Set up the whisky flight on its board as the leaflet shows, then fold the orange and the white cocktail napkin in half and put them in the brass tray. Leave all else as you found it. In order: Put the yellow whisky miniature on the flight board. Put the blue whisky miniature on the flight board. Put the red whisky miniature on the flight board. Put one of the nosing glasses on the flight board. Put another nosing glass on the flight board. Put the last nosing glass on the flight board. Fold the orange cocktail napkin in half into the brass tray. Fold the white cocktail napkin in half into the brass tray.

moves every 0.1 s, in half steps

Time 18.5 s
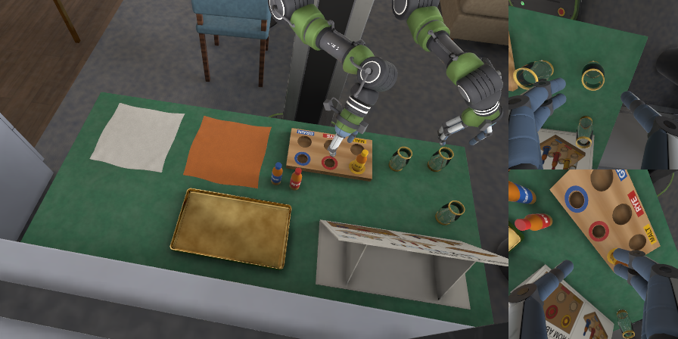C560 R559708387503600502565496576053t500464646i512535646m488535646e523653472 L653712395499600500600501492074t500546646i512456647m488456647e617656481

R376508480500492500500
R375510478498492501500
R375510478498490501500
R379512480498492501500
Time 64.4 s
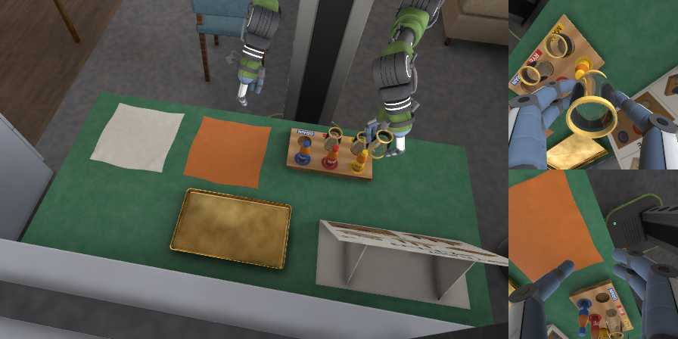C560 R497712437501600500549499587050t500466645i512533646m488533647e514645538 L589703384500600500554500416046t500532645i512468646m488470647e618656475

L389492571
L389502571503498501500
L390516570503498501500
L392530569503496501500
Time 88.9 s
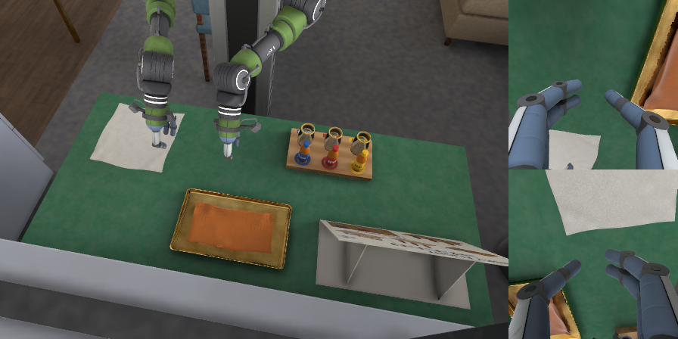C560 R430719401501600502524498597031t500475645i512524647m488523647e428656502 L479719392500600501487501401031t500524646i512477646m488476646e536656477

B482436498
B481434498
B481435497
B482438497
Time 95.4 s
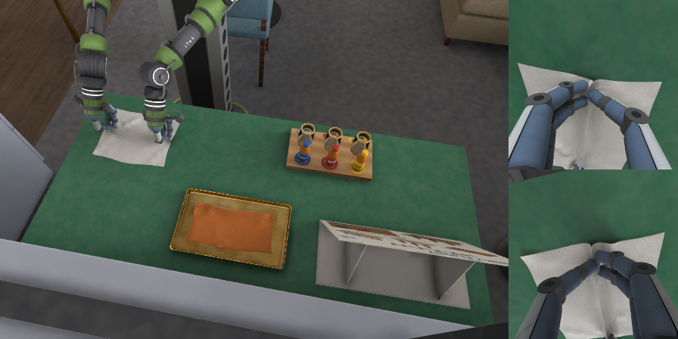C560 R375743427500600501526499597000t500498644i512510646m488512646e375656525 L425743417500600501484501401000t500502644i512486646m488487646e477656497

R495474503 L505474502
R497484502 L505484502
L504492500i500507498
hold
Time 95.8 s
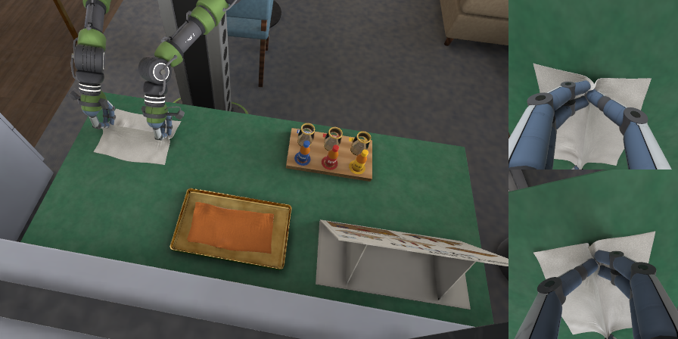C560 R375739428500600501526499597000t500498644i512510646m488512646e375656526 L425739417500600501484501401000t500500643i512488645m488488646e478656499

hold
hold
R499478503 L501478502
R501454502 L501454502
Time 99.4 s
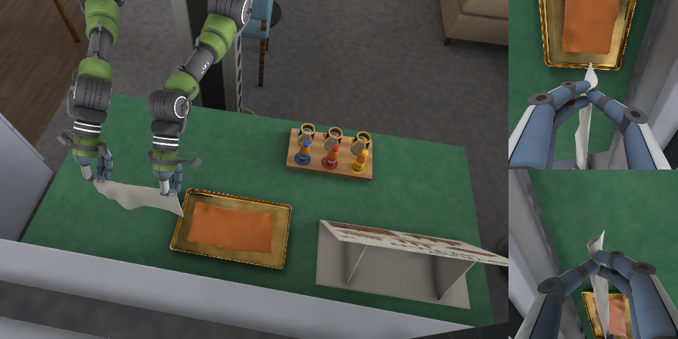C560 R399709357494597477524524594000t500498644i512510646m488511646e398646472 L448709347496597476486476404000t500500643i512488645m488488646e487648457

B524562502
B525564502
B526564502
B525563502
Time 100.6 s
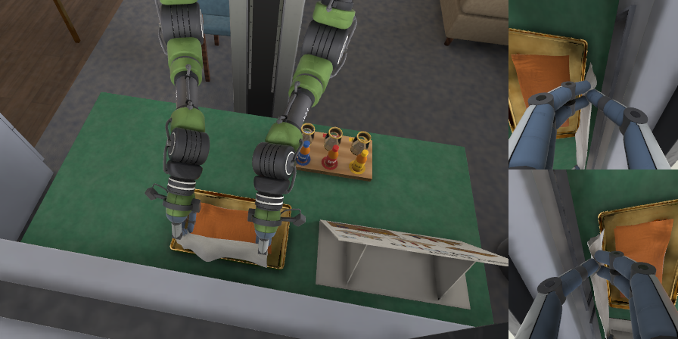C560 R456709322494597477523524594000t500498644i512510646m488511646e453647437 L505709313496597476487476404000t500500643i512488645m488488646e542648423

hold
hold
hold
hold
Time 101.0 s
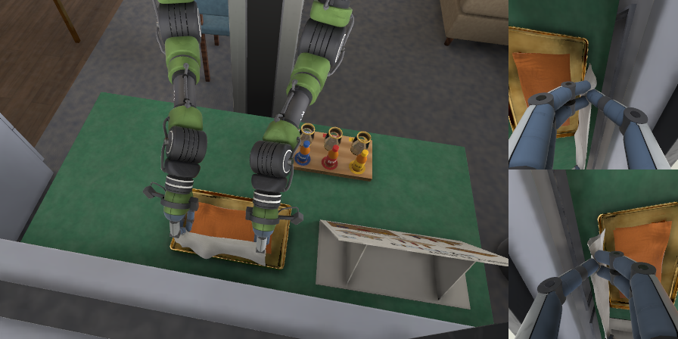C560 R455709323494597477523524594000t500498644i512510646m488511646e453647437 L504709313497597476487476404000t500500643i512488645m488488646e541648423

hold
hold
hold
R504518507498500501500 L502518508497500499500
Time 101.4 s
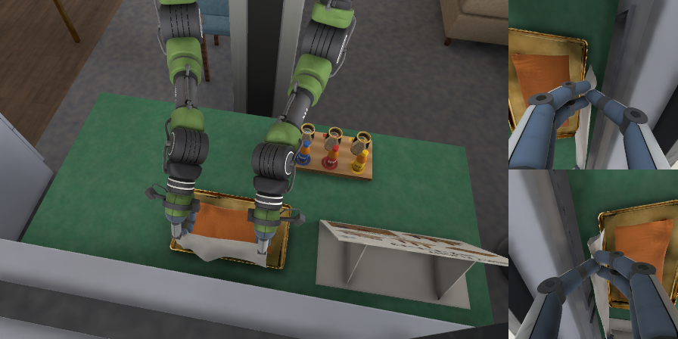C560 R456709322494597477523524594000t500498644i512510646m488511646e453647437 L505709313496597476487476404000t500500643i512488645m488488646e542648423

R508540510494500501500 L507540512494500501500
R513558527490500503500 L513558527491500500500
R515560544488498502500 L517560543488500502500
R518558565488498502500 L517556564487500501500
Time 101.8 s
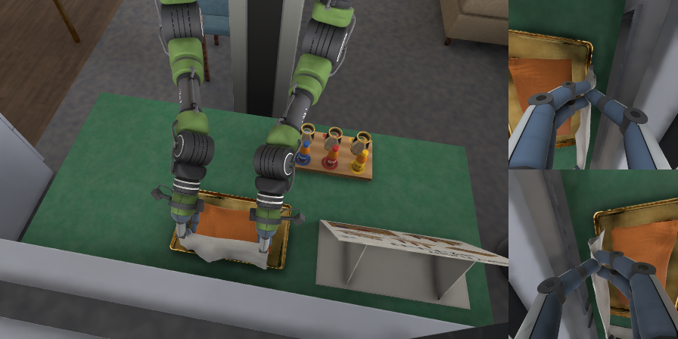C560 R457717325493596473522528593000t500498644i512510646m488511646e453648441 L506717316496596472487472405000t500500643i512488645m488488646e543650427

R515552576486500503500 L516552578485500502500
R515548581486500503500 L514548582487500501500
R512550576488500502500 L513550577488500502500
R511552569489500501500 L511552569489500501500
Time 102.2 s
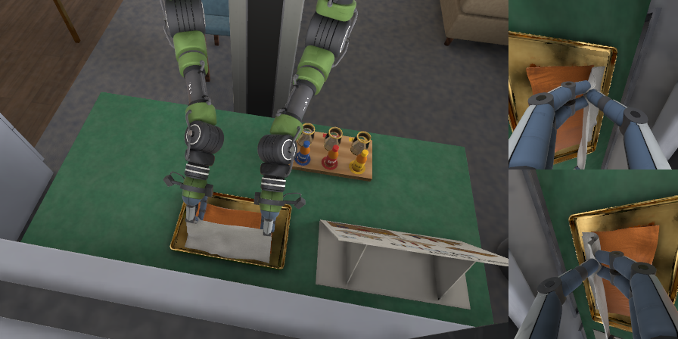C560 R460725337491594466522535591000t500498644i512510646m488511646e453653454 L509725328495594465488465407000t500500643i512488645m488488646e548654441

R510554563492500502500 L512556562491500500500
R511556560492500502500 L510556559491500500500
R512554558492500502500 L512554558492500502500
R508546551492500502500 L509546552492500502500
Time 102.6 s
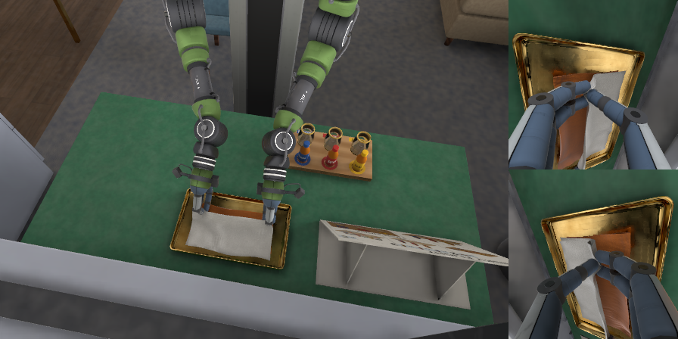C560 R462736348490591460521541589000t500498644i512510646m488511646e452655462 L511736339495591459488459410000t500500643i512488645m488488646e551656448

R507536542494500501500 L508536543494500501500
R504522528496500500500 L504522528
hold
hold
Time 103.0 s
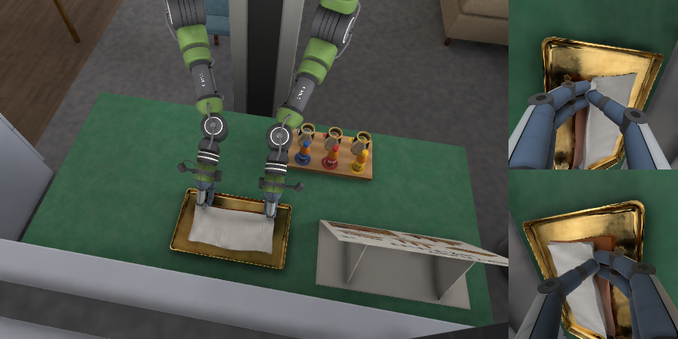C560 R463741354490590458521544588000t500498644i512510646m488511646e452655465 L512741345494590457488456411000t500500643i512488645m488488646e552656451

hold
hold
hold
hold
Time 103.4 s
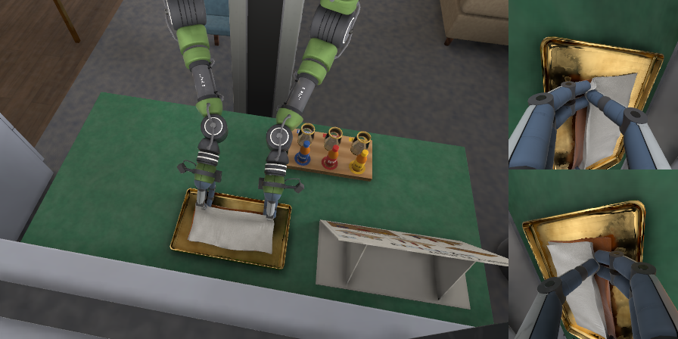C560 R463741354490590458521544588000t500498644i512510646m488511646e452655465 L512741345494590457488457411000t500500643i512488645m488488646e552656451

Rt500509496i500491497 Lt500493496
R501496502t500499499i500498499m500500499 L501496502t500502499i500500499m500501499
Rt500483501i500510500m500511500 Lt500518502i500491501m500491501
R501490502t500475502i500517501m500517501 L501492502t500526502i500484501m500485501
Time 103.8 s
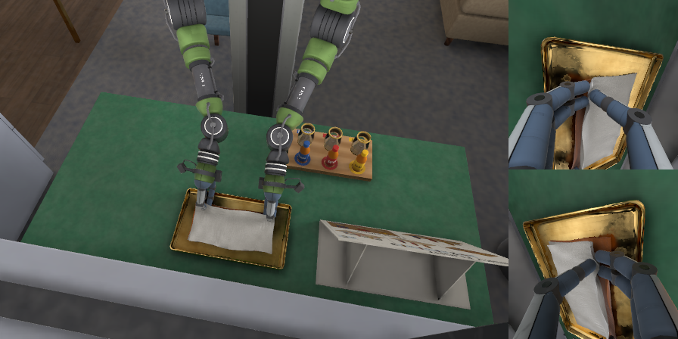C560 R463741354490590458521544588006t500491644i512513646m488515645e452655465 L512741345494590457488457411007t500509644i512485646m488485646e553656451

R502478508t500476502i500517501 L500478509t500525502m500484501
R503462514m500510501 L502462515
R504444523 L502442524m500495500
R506428531 L503428530
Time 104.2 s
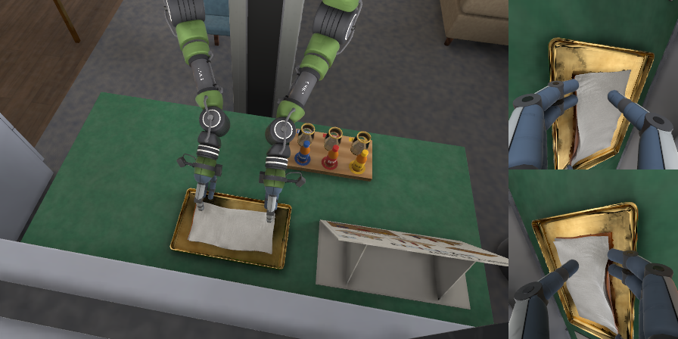C560 R463734356490590458521544588039t500471646i512527647m488527647e450656470 L512734347494590457488456411039t500528645i512473646m488472647e555656456

R507412546506500499500 L507412546506498499500
R510404563514500497500 L513404564513498499500
R515406583520500495500 L515404583521500497500
R517412596525498495500 L518414598526502497500
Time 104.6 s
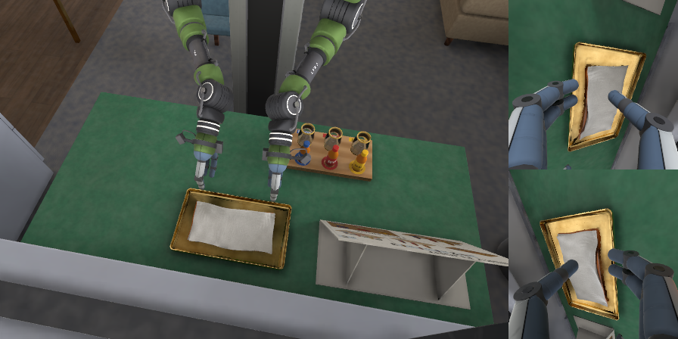C560 R465718368491593465522536591039t500471646i512528647m488528647e447656482 L514718359495593464489464407040t500529645i512472646m488472647e561656467

R517424600525498495500 L519424599526502497500
R514436595524500494500 L519436595523500496500
R511452577519500494500 L515452576519500496500
R506466556514500497500 L511466556514500497500
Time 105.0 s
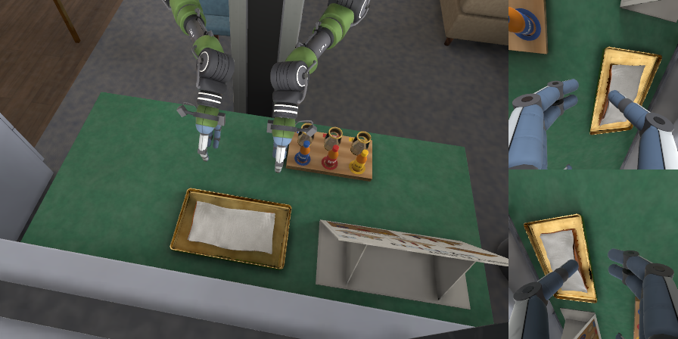C560 R468707383495597477522523595039t500471646i512528647m488528647e442655492 L517707374497597477488476404040t500529645i512472646m488472647e568654476

R504482532 L506482531
hold
hold
hold
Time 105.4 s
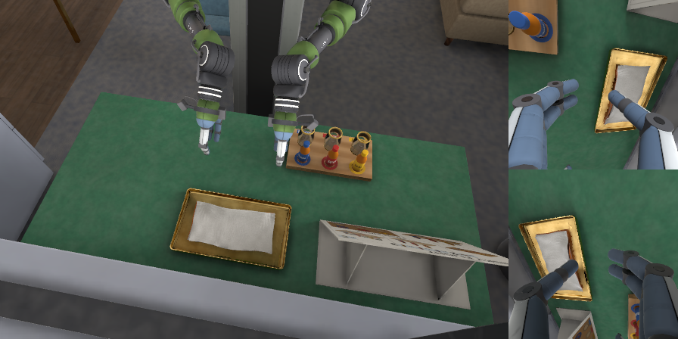C560 R468706386495598479522521595039t500471646i512528647m488528647e441655494 L518706377498598479488479403040t500529645i512472646m488472647e569654478

hold
hold
L501498502
hold
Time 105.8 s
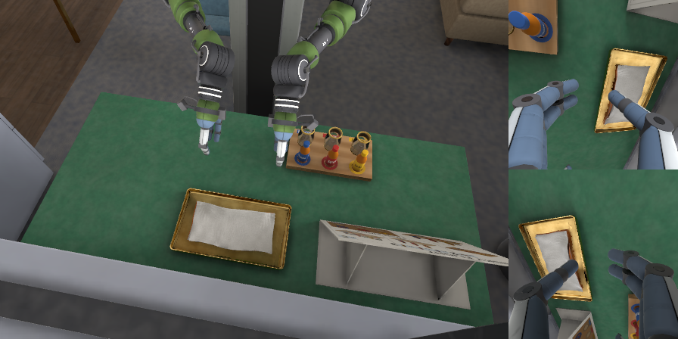C560 R468706386495598479522521595039t500471646i512528647m488528647e441655494 L518706377498598479488479403040t500529645i512472646m488472647e569654478

hold
hold
hold
hold
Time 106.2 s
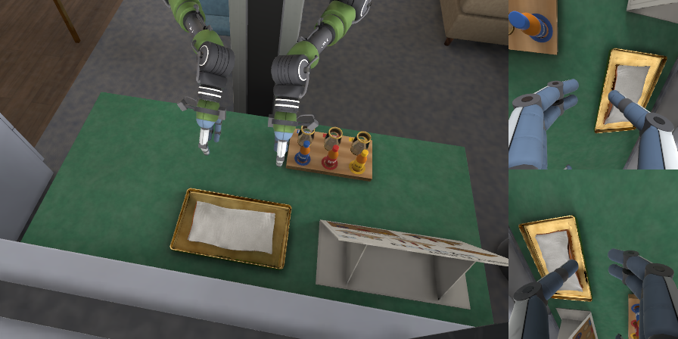C560 R468706386495598479522521595039t500471646i512528647m488528647e441655494 L518706377498598479488479403040t500529645i512472646m488472647e569654478

done
